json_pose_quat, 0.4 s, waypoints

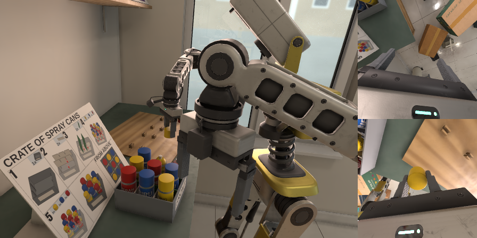R 380 -183 132, 0 0 -100, 36 -93 0, 43. L 386 395 309, 0 0 -100, -57 82 0, 110. Base. Camera 496 709 566, -15 -91 -38, -99 14 6
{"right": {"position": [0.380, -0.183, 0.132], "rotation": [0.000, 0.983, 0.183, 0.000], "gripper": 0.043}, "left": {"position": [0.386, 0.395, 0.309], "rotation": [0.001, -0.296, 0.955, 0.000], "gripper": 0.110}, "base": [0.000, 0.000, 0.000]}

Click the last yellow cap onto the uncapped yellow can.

{"right": {"position": [0.419, -0.048, 0.155], "rotation": [-0.001, 0.983, 0.183, 0.003], "gripper": 0.031}, "left": {"position": [0.386, 0.394, 0.308]}}
